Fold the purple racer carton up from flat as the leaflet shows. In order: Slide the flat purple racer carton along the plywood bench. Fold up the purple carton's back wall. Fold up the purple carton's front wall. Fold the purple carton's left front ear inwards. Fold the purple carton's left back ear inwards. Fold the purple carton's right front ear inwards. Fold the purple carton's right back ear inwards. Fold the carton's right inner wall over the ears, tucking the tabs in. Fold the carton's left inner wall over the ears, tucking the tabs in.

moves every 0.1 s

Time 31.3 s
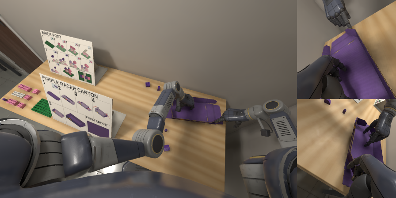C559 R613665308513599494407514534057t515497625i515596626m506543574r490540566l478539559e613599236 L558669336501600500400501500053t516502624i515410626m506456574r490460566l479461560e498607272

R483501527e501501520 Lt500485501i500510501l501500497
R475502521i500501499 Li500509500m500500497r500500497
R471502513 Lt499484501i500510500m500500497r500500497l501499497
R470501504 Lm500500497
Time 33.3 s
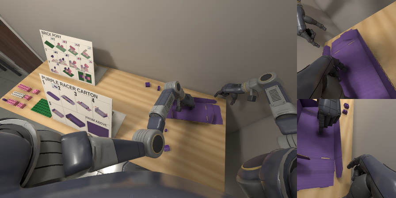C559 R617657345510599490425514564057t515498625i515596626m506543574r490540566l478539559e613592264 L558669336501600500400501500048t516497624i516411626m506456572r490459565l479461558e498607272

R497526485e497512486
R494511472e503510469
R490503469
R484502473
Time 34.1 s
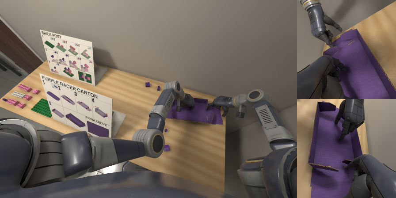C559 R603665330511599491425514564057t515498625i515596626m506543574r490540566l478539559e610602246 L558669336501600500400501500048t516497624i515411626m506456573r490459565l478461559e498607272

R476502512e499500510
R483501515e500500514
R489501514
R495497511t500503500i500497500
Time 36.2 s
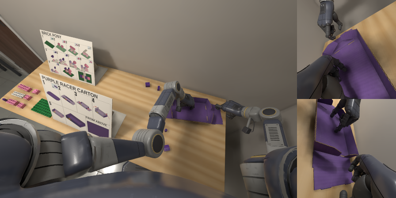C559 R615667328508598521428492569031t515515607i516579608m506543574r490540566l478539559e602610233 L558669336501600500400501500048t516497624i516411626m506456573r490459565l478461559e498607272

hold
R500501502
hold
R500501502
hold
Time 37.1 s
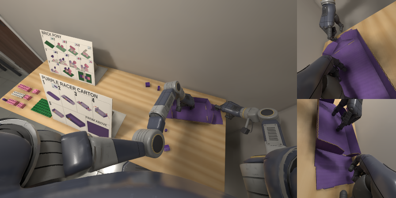C559 R615671328508598521427491568031t515515607i516579608m506543574r490540566l478539559e602610234 L558669336501600500400501500048t516497624i515411626m506456573r490459565l478461559e498607272

R495512501
R493506502
R492502502
R494499502
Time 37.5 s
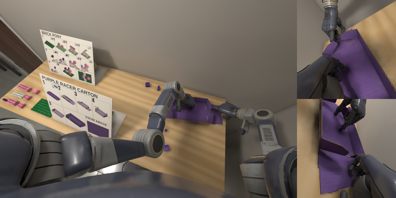C559 R613673328508598521427491568031t515515607i516579608m506543574r490540566l478539559e601612234 L558669336501600500400501500048t516497624i515411626m506456573r490459565l478461559e498607272

R498496501t501500501
R504497500
R507501500t501500500
R504504500
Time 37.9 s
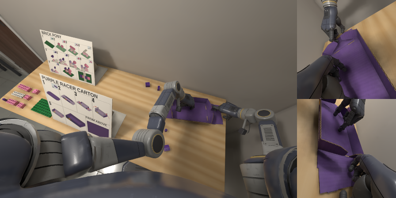C559 R613673328507598521427491568031t516515608i516579608m506543574r490540566l478539559e601611234 L558669336501600500400501500048t516497624i515411626m506456573r490459565l478461559e498607272

R500505501
R495503501
R492502502
R492500502
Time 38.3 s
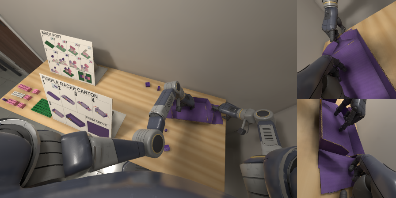C559 R613673328507598521427491568031t515515607i516579608m506543574r490540566l478539559e600612234 L558669336501600500400501500048t516497624i515411626m506456573r490459565l478461559e498607272

R494497502
R496493501
R495490501e503496496
R493488502
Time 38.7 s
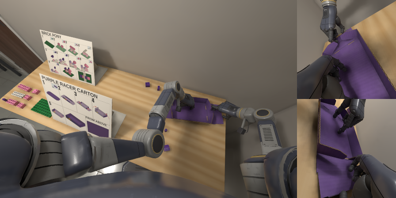C559 R611671328508598521427491568032t515514608i516579608m506543574r490540566l478539559e600612233 L558669336501600500400501500048t516497624i515411626m506456573r490459565l478461559e498607272

R489486503
R484487503t502502500
R480490504t502503499
R476495504t503503499
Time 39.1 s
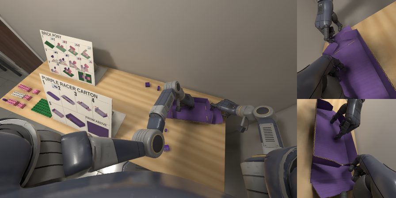C559 R606665329508598521427491568032t514513608i516579608m506543574r490540566l478539559e600611231 L558669336501600500400501500048t516497624i515412626m506456573r490459565l478461559e498607272

R477498504t503500504i499505507
R491492503t503492514i499511517
R510482499499501501500t502490516
R524481491494502504500t502495511e519483501
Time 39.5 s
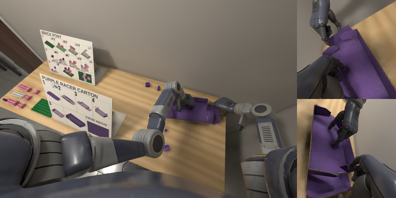C559 R603660329507598520427491568044t516507620i514590624m506543574r490540566l478539559e601611230 L558669336501600500400501500048t516497624i516411626m506456573r490459565l478461559e498607272

R532487484488503508500t502498504e524478506
R537493483486503510500t500501501e523478513
R537499486486503510500t498498500e521479519
R535510490485503510500
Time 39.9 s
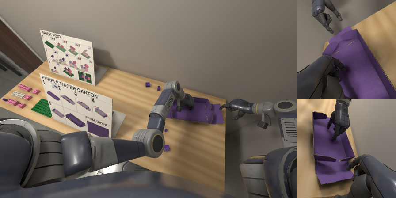C559 R618657321494600501431495573046t517506625i515590625m506543574r490540566l478539559e611601235 L558669336501600500400501500048t516497624i515411626m506456573r490459565l478461559e498607272

R530521493485503510500t498498500
R519528497486504509500
R510529500487504508500
R504518501491502505500
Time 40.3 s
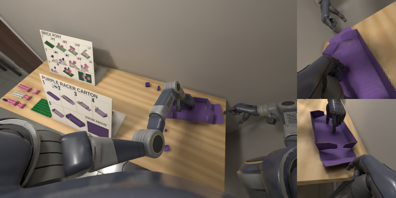C559 R626667318479596481435501576048t515504625i515590625m506543574r490540566l478539559e613597253 L558669336501600500400501500048t516497624i515411626m506456573r490459565l478461559e498607272

R501506501
hold
R500501499
hold
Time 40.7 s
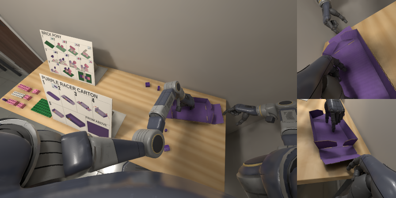C559 R627668318477595478436502577048t515504625i515590625m506543574r490540566l478539559e613596256 L558669336501600500400501500048t516497624i516411626m506456573r490459565l478461559e498607272

hold
R493503501
R485505502
R477503503
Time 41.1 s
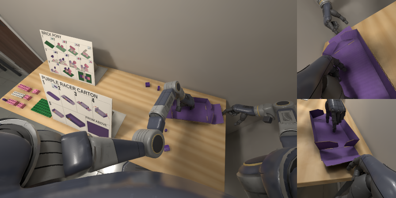C559 R624669319477595478436502577047t515504625i515589625m506543574r490540566l478539559e613598254 L558669336501600500400501500048t516497624i515411626m506456573r490459565l478461559e498607272

R473501504e497507485
R477501504t500500499i501502499
R485500502
R492496501
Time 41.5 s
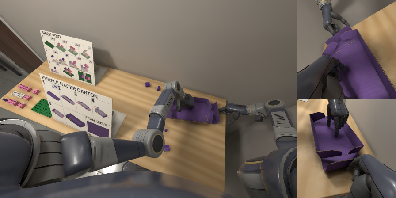C559 R615669320478595478436502577047t515504624i515588625m506543574r490540566l478539559e611600249 L558669336501600500400501500048t516497624i515411626m506456573r490459565l478461559e498607272

R493490502500499499500i501503500
R490484503502494497500
R485480504505489495500i502506500
R480482505507487494500i502507500
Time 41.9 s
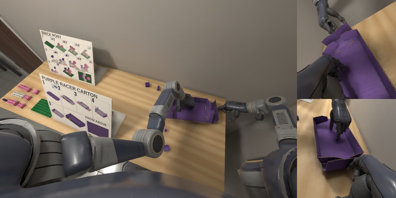C559 R612663321484597481431502572046t515504624i514586625m506543574r490540566l478539559e612600246 L558669336501600500400501500049t516498624i515412626m506456573r490459565l478461559e498607272

R478486506507486494500i502507500
R483489505507487495500i502506500
R490490504506490497500i501504500
R494490503505491497500
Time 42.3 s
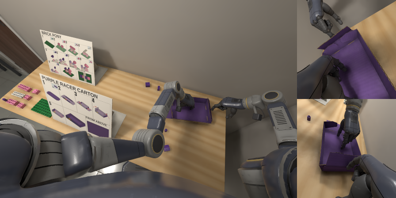C559 R606657323494599489419501559049t515504624i516592625m506543574r490540566l478539559e612600243 L558669336501600500400501500048t516497624i515411626m506456573r490459565l478461559e498607272

R493491504505491497500i500501500e503495499
R491499505506490497500i499500500
R489508505507489497500
R491512504504492496500
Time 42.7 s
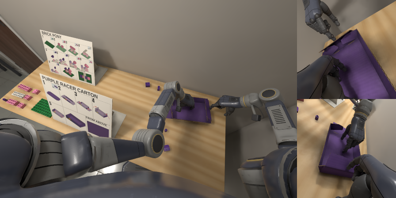C559 R602657325499600498411500546049t515504624i516592625m506543574r490540566l478539559e612600243 L558669336501600500400501500048t516497624i515411626m506456573r490459565l478461559e498607272

R494513502500497495500i499500500
R495514502497499494500i499499500
R495518502496499493500
R496522503494498490500
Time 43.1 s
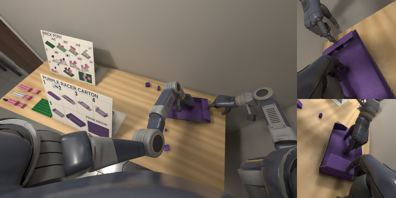C559 R600657327504600499410504543047t515504624i514588625m506543574r490540566l478539559e612601245 L558670337501600501400501500048t515497624i515411626m506456573r490459565l478461559e499607273

R498524503493498487500i501504500
R500525502493499489500
R503526500494500492500i502509501
Ri502512502
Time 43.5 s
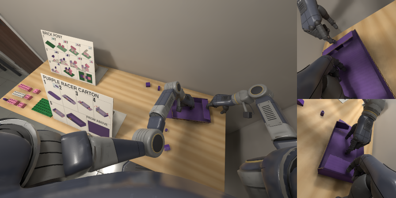C559 R599657328511599497409511540044t515504624i515582623m506543574r490540566l478539559e614599248 L559670337501600501400501500047t515495624i514409626m506456573r490459565l478461559e499607274

Ri502514502
R505524498495501494500i502516502
R507516497497501498500i502517502
R509508496499502502500e501501494
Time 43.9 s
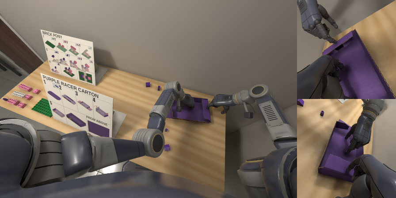C559 R600657328510599497409510541045t515503624i515584624m506543574r490540566l478539559e613600247 L559669337501600501400501500047t515495624i515410626m506456573r490459565l478461559e499607274

R509505497500503505500i502514500
R508502498501503506500
R505501499501502503500
Ri500501500
